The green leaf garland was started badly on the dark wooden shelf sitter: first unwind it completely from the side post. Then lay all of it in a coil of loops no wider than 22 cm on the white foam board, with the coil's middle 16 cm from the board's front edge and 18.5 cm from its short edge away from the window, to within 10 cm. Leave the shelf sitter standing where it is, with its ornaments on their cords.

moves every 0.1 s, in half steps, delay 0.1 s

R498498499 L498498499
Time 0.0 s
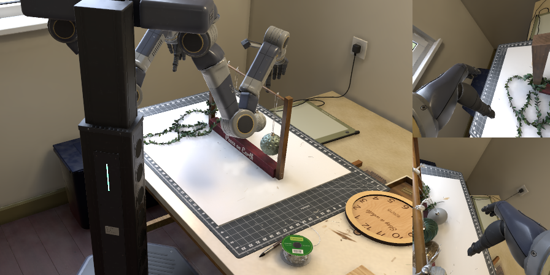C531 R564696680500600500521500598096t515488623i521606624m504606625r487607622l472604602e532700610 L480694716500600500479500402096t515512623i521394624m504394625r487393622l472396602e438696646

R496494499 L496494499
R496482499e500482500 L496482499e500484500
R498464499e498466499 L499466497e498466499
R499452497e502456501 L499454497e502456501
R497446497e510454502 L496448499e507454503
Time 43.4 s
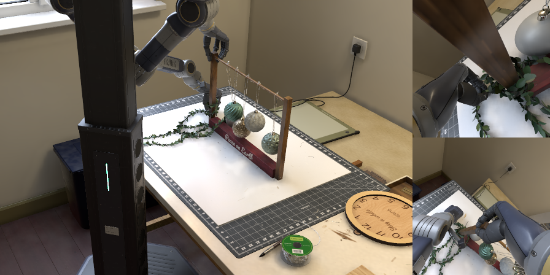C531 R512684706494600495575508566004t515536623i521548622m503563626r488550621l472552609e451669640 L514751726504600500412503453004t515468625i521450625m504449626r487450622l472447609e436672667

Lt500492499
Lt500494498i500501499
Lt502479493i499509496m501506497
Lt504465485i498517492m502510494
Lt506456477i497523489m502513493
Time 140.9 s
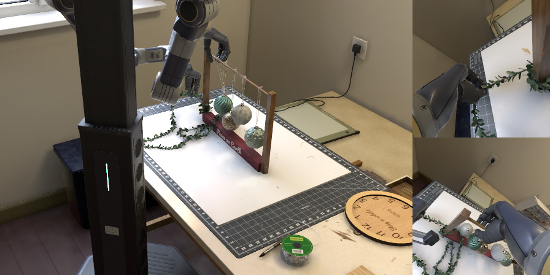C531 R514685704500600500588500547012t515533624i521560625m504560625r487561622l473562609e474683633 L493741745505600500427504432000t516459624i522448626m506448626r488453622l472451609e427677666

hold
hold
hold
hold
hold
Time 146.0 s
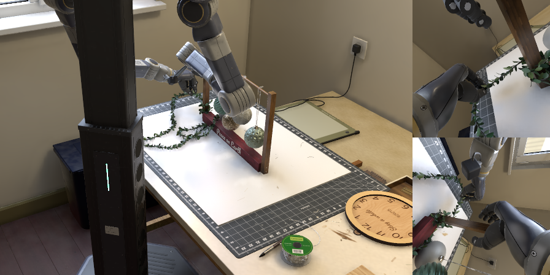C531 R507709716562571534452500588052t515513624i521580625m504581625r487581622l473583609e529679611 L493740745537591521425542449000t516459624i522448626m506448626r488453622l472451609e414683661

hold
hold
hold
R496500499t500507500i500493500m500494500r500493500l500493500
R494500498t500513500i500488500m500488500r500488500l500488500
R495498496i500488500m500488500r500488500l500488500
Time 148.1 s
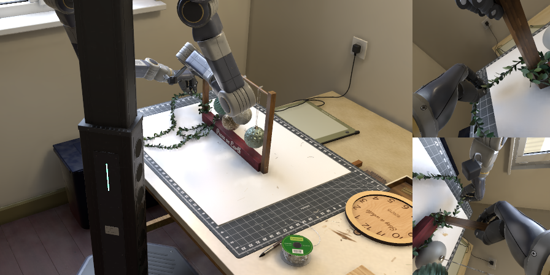C531 R506709716562571534452500588014t515532624i522561626m504562625r487556622l472558609e529679611 L493740745537591521425542449000t516459624i522448626m506448626r488453622l472451609e414683661

R506498485t501507498i500493498m500497499
R510498480t501508498i499491497
R515500474i499490497
R518500471t500508498i499487496m500493498
R521502468t500509497i499483494m500490496l500499500
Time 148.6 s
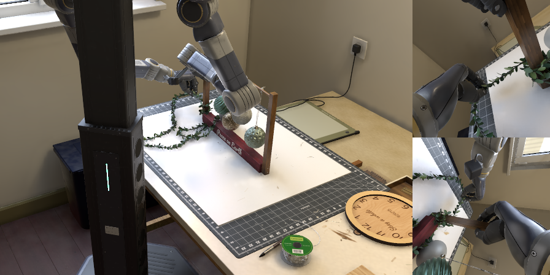C531 R507709713561571535451499587015t515535623i521565626m504565626r487556622l472558609e533677608 L494740744537591520424542450000t516459624i522448626m506448626r488453622l472451609e414684661

R525502465i499483495
R515500472t501509497i499487496m500494497
R513500477
R512502481t501509498i500485495m501492497
R512502485t501509497m501490496
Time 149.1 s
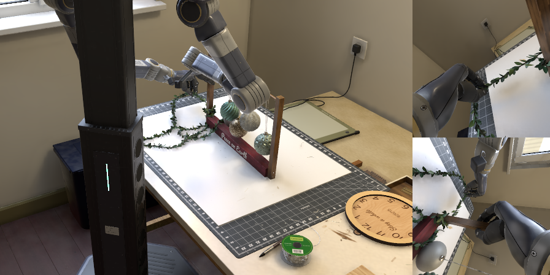C531 R511709706561571535451499587015t515535623i521564626m504565626r487556622l472558609e539672603 L494740744537591520424542450000t516459624i522448626m506448626r488453622l472451609e414684661

Rt501512496m500493497
R501500496t501512497i499487496m500494498
Ri499488496m500495498
hold
hold
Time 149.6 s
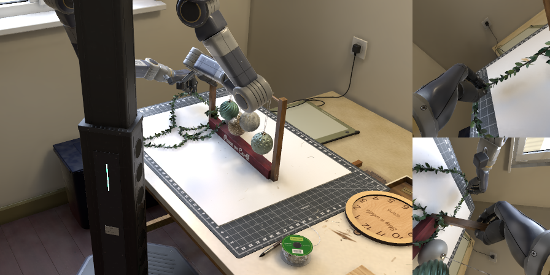C531 R513709704562571534452500588015t515532624i521561626m504562625r487556622l472557609e540670602 L493740745537591521425542449000t516459624i522448626m506448626r488453622l472451609e414683661

Rt500510497i499491497m500496498
Rt500509497i499492497
Rt500507498m500497499
hold
Rt501510498i500491497
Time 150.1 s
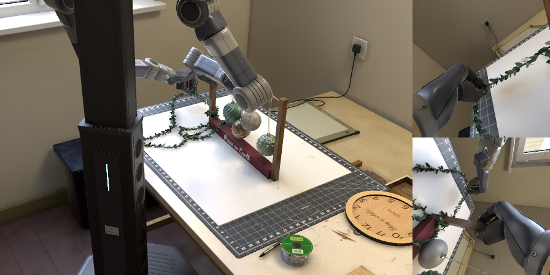C531 R513709704562571534452500588015t514531624i521561626m504562625r487556622l472557609e540670602 L493740745537591521425542449000t516459624i522448626m506448626r488453622l472451609e414683661

Rt501512497i500490497m500496499
Rt501513497i500489497r500499500l501499500
Rt501512497i500490497
Rt501509497i500491497
Rt500506499i499493498m501497499
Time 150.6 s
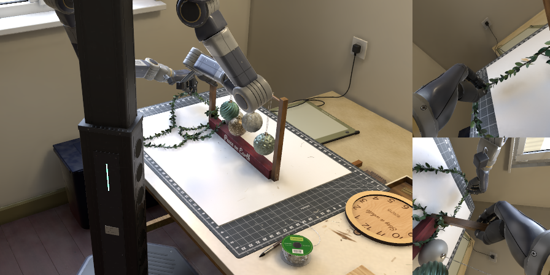C531 R513709704562571534452500588015t514531624i521561626m504562625r487556622l473557609e540670602 L493740745537591521425542449000t516459624i522448626m506448626r488453622l472451609e414683661

Rt500504499i499494498
Rm500498499
Rt500504499i500495498
Rm500499499
Rt501504499i500496499
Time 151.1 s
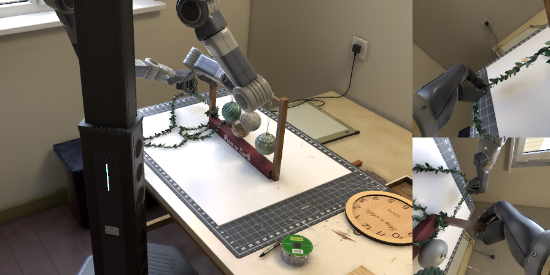C531 R513709704562571534452500588016t514530624i521560626m504561625r487555622l473556609e540670602 L493740745537591521425542449000t516459624i522448626m506448626r488453622l472451609e414683661

Rt501506499i500495499
Rt501509498i500493499m500498500
Rt501510498i500493498
Rt501508498
Rt501505499i499495498
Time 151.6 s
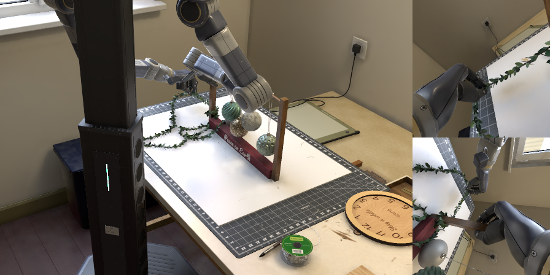C531 R513709704562571534452500588016t514530624i521560626m504561625r487555622l473556609e540670602 L493740745537591521425542449000t516459624i522448626m506448626r488453622l472451609e414683661

Rt500504499
Rt500503499i500496499m500499499
Rt500502499i500497499
hold
Rt501504499
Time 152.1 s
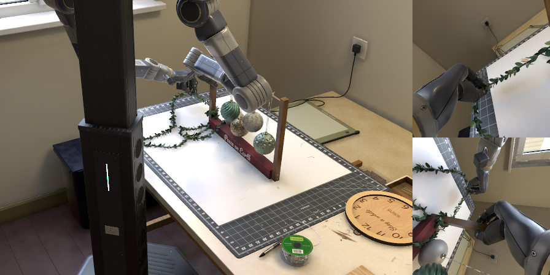C531 R513709704562571534452500588016t514529624i521560626m504561625r487555622l473556609e540670602 L493740745537591521425542449000t516459624i522448626m506448626r488453622l472451609e414683661

Rt501509498i500494498
Rt502513497i500492498m500498500
Rt502514496i500491497m500497499
Ri499491497
Rt501510498i499492498r500499500
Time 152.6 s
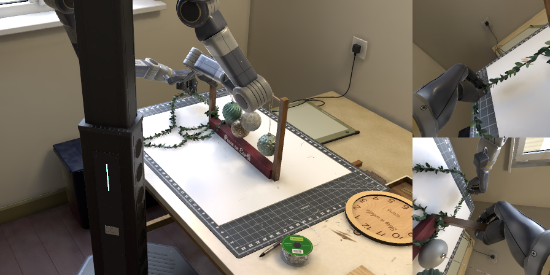C531 R513709704562571534452500588015t515531624i522560626m504561625r487555622l473556609e540670602 L493740745537591521425542449000t516459624i522448626m506448626r488453622l472451609e414683661

Rt501509498i499493498
Rt501508498
Rt501506498i500494498m500498499
Rt501505499i500495499m500499500
Rt501504499i500496499
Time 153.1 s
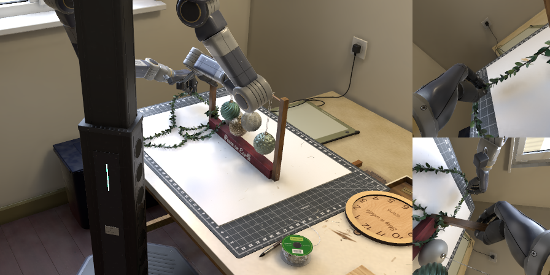C531 R513709704562571534452500588016t515530624i521560626m504561625r487555622l473556609e540670602 L493740745537591521425542449000t516459624i522448626m506448626r488453622l472451609e414683661

hold
hold
Rt500503500
Ri500497499
Rt500502500
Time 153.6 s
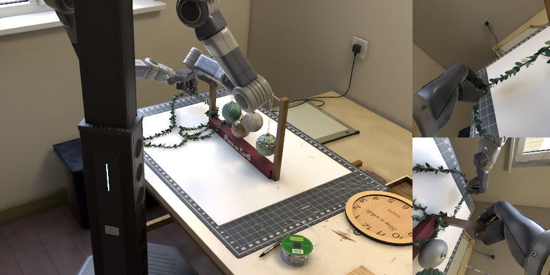C531 R513709704562571534452500588016t515529624i521560626m504561625r487555622l473556609e540670602 L493740745537591521425542449000t516459624i522448626m506448626r488453622l472451609e414683661

hold
Rm501500500 L497498501
L487498512499498502500
L474498528499494502500
Ri499497499m499500500 L466498536499494502500
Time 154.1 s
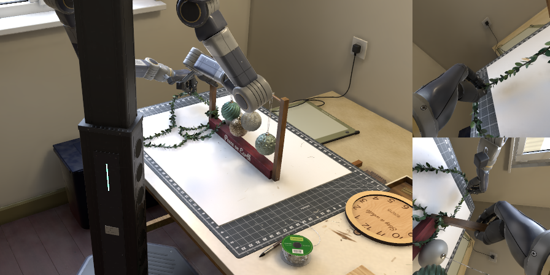C531 R513709704562571534452500588017t514529625i522560626m504562625r487555622l473556609e540670602 L492740746536591521425542449000t516459624i522448626m506448626r488453622l472451609e414683662

L466498538497494503500
L466498536497494503500
Ri500497499m500499500 L466498536499494504500
L465498534499494504500
L463498535499492502500
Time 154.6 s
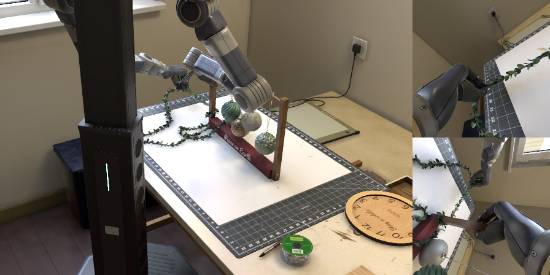C531 R513709705562571534452500588017t514529625i521561626m504562625r487555622l473556609e540670602 L484740756533592521427539444000t516459624i522448626m506448626r488453622l472451609e414682667

L460498536497492503500
L456498536497492503500
L454498535499492504500
L454500534499490504500
L454500534497490503500
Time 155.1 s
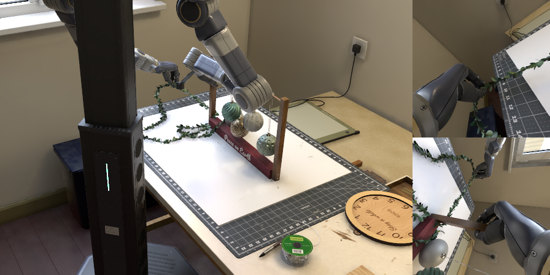C531 R513709705562571534452500588017t514529625i521561626m504562626r487555622l473556609e540670602 L472740767528594521430535437000t516459624i522448626m506448626r488453622l472451609e414680672

L454500534497492503500
L457498532499492504500
L460498530499492504500
L476498518
hold
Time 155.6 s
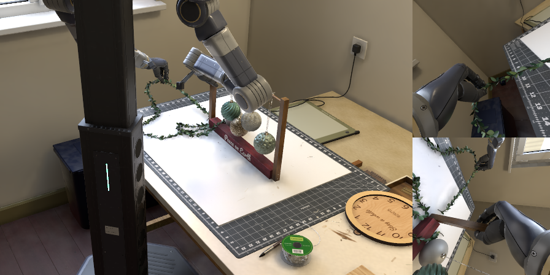C531 R513709705562571534452500588017t514529625i521561626m504562626r487555622l473556609e540670602 L461740776524595521434532431000t516459624i522448626m506448626r488453622l472451609e413678678

L499500497500500500500
L499498497
hold
hold
hold
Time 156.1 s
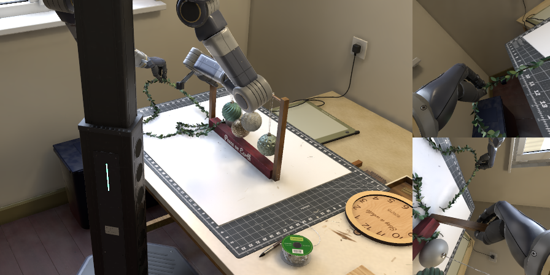C531 R513709704562571534452500588017t514529625i521561626m504562626r487555622l473556609e540670602 L459740777523595521435531431000t516459624i522448626m506448626r488453622l472451609e413678678

hold
hold
hold
hold
hold
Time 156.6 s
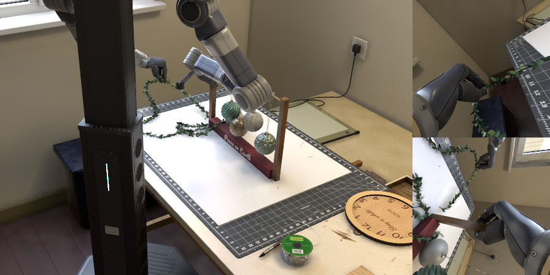C531 R513709705562571534452500588017t514529625i521561626m504562626r487555622l473556609e540670602 L459740777523595521435531431000t516459624i522448626m506448626r488453622l472451609e413678678

hold
hold
hold
hold
hold
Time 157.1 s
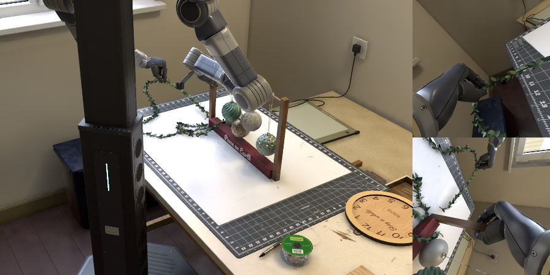C531 R513709705562571534452500588017t514529625i521561626m504562626r487555622l473556609e540670602 L459740777523595521435531431000t516459624i522448626m506448626r488453622l472451609e413678678

hold
hold
hold
hold
hold
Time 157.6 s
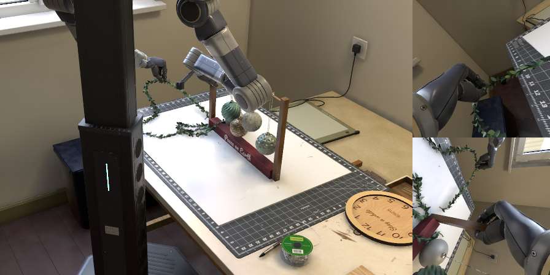C531 R513709705562571534452500588017t514529625i521561626m504562626r487555622l473556609e540670602 L459740777523595521435531431000t516459624i522448626m506448626r488453622l472451609e413678678

hold
Rt501501500i500498500
Rt500501500i500499500
Rt500499500i500501500m500501500r500501500l500501500
Rt500498500i500503500m500503500r500503500l500503500
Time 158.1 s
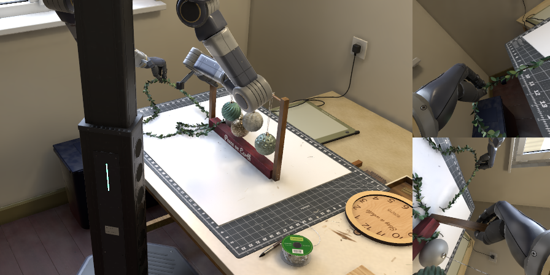C531 R513709705562571534452500588018t514528625i521561626m504562626r487555622l473556609e540670602 L459740777523595521435531431000t516459624i522448626m506448626r488453622l472451609e413678678

Rt500497500i500504500m500504500r500504500l500504500
Rt500495500i500505500m500505500r500505500l500505500
Rt500493500i500510500m500508500r500514500l498515500
Rt501495500m500507500l499514500
Rr500511500l500511500
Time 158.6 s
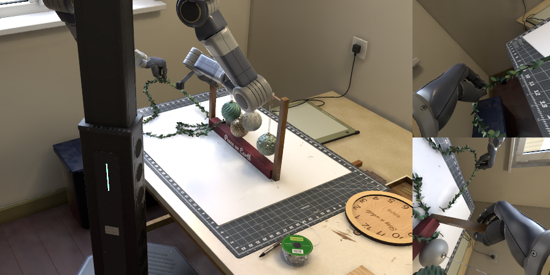C531 R513709705562571534452500588029t514523625i521567626m504568625r487562622l473564609e540670602 L459740777523595521435531431000t516459624i522448626m506448626r488453622l472451609e413678678

Ri500501500
hold
Rt500501500
hold
hold
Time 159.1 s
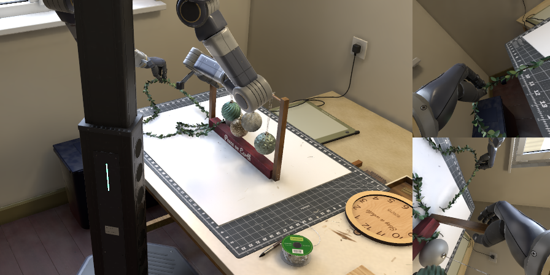C531 R513709705562571534452500588037t515521625i521572626m504573626r487572622l473575609e540670602 L459740777523595521435531431000t516459624i522448626m506448626r488453622l472451609e413678678

hold
hold
hold
hold
R493498495
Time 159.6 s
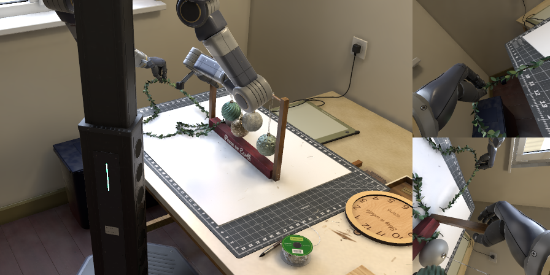C531 R513709705562571534452500588036t515522625i521572626m504573626r487572622l473575609e540670602 L459740777523595521435531431000t516459624i522448626m506448626r488453622l472451609e413678678

R475496482e500500504
R456498465t500502500i500498500m500498500r500498500l500498500e500502504
R452512453496500505500e503496497
R459532445494498510500e509488488
R475556443491498518500e519476479
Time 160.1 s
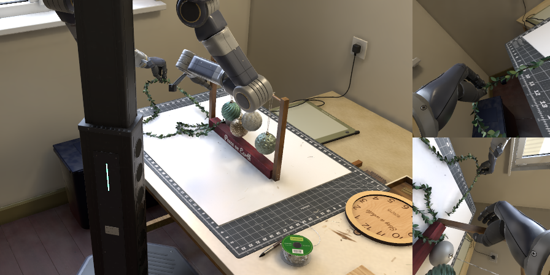C531 R506709700561571534452500587034t515522625i521571626m504572626r487572622l473574609e540670601 L459740777523595521435531431000t516459624i522448626m506448626r488453622l472451609e413678678

R492574443487498523500e525470475
R508584452486498525500e527466476
R520586461486496525500
R522576472487496523500
R520556482489498517500
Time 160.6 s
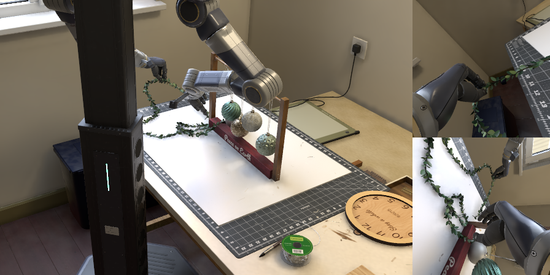C531 R503731684544586526449500586032t515524625i521570626m504571626r487571622l473573609e547662595 L459740777523595521435531431000t516459624i522448626m506448626r488453622l472451609e413678678

R511530489494500509500
hold
hold
hold
R498498499
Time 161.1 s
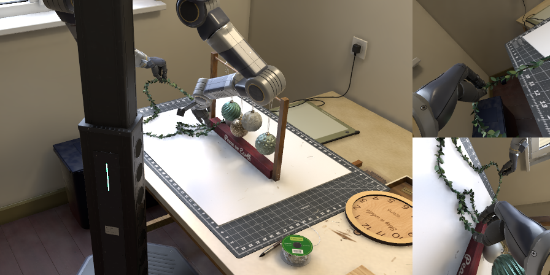C531 R506739682537590522449500586032t515524625i521570626m504571625r487571622l473573609e548660594 L459740777523595521435531431000t516459624i522448626m506448626r488453622l472451609e413678678

hold
hold
hold
hold
hold
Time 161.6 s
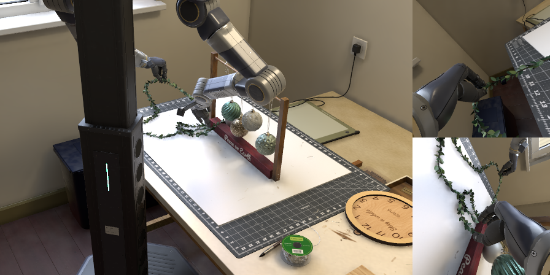C531 R506739682537590522449500586032t515524625i521570626m504571626r487571622l473573609e548660594 L459740777523595521435531431000t516459624i522448626m506448626r488453622l472451609e413678678

hold
hold
hold
hold
hold
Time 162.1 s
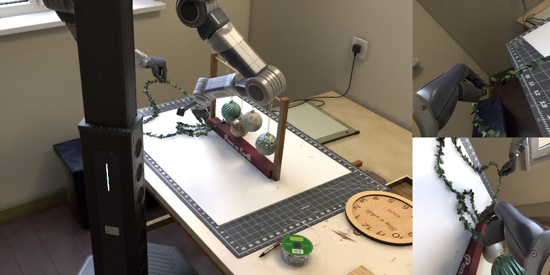C531 R506739682537590522449500586032t515524625i521570626m504571626r487571622l473573609e548660594 L459740777523595521435531431000t516459624i522448626m506448626r488453622l472451609e413678678

hold
hold
hold
hold
hold
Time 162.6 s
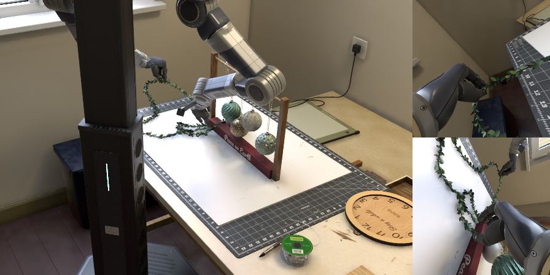C531 R506739682537590522449500586032t515524625i521570626m504571626r487571622l473573609e548660594 L459740777523595521435531431000t516459624i522448626m506448626r488453622l472451609e413678678

hold
hold
hold
hold
hold
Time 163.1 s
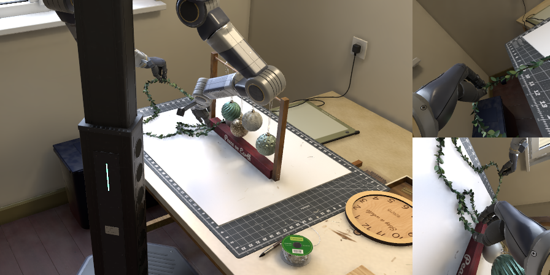C531 R506739682537590522449500586032t515524625i521570626m504571626r487571622l473573609e548660594 L459740777523595521435531431000t516459624i522448626m506448626r488453622l472451609e413678678

hold
hold
hold
hold
hold
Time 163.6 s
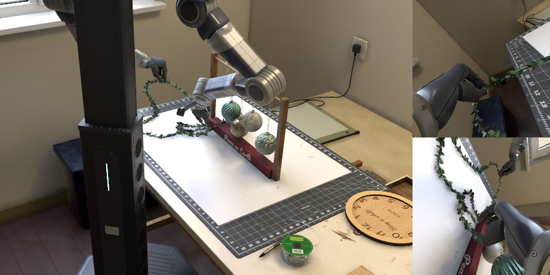C531 R506739682537590522449500586032t515524625i521570626m504571625r487571622l473573609e548660594 L459740777523595521435531431000t516459624i522448626m506448626r488453622l472451609e413678678

hold
hold
hold
hold
hold
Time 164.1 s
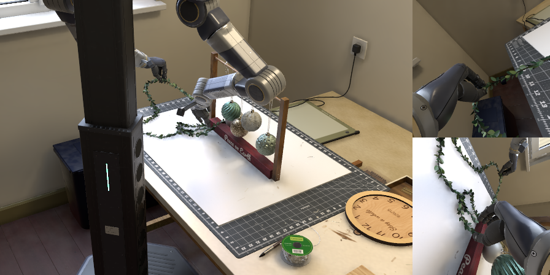C531 R506739682537590522449500586032t515524625i521570626m504571625r487571622l473573609e548660594 L459740777523595521435531431000t516459624i522448626m506448626r488453622l472451609e413678678

hold
hold
hold
hold
hold
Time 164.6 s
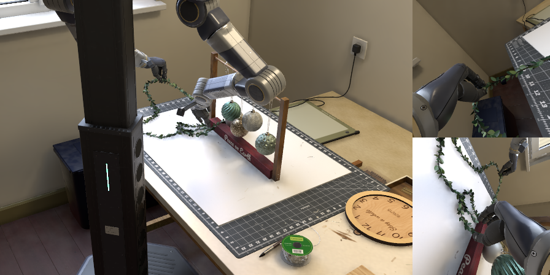C531 R506739682537590522449500586032t515524625i521570626m504571626r487571622l473573609e548660594 L459740777523595521435531431000t516459624i522448626m506448626r488453622l472451609e413678678

hold
hold
hold
hold
hold
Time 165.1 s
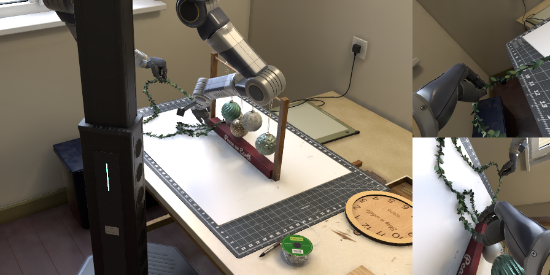C531 R506739682537590522449500586032t515524625i521570626m504571625r487571622l473573609e548660594 L459740777523595521435531431000t516459624i522448626m506448626r488453622l472451609e413678678

hold
hold
hold
hold
hold
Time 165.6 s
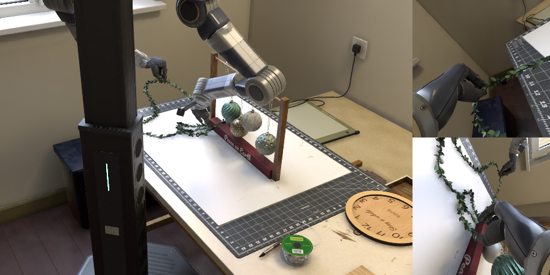C531 R506739682537590522449500586032t515524625i521570626m504571626r487571622l473573609e548660594 L459740777523595521435531431000t516459624i522448626m506448626r488453622l472451609e413678678

R501520503500504500500t500503500i500497500m500497500r500497500l500497500
R505538509500508500500t500506499i500495499m500498500
R505538509500508500500t500502500i500498500m500497500e482522508
R506532507e487516510
R504528506i500501500
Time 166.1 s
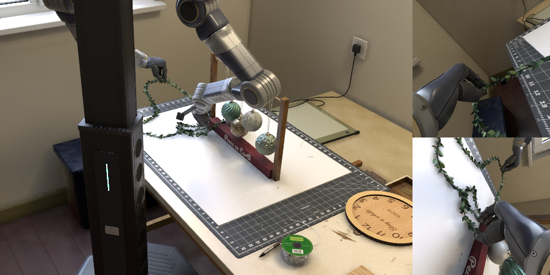C531 R507744683538590520452500588025t515527625i521567626m504569625r487568622l473570609e544664595 L459740777523595521435531431000t516459624i522448626m506448626r488453622l472451609e413678678

R505524504
R504512501
hold
hold
R498500499t500506500i500495500m500495500r500495500l500496500
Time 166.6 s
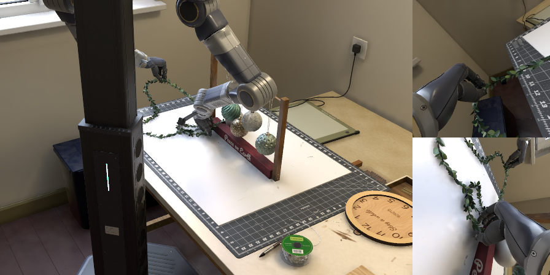C531 R508750684538590520453500588026t515526625i521567626m504567625r487568622l473570609e542666596 L459740777523595521435531431000t516459624i522448626m506448626r488453622l472451609e413678678

Rt500507500r500494500l500495500
Ri500494500m500494500r500494500l500494500
Rt500506500i500494500m500494500r500494500l500494500
Rt500506500i500494500m500494500r500494500l500494500
Rt500506500i500494500m500494500r500494500l500494500
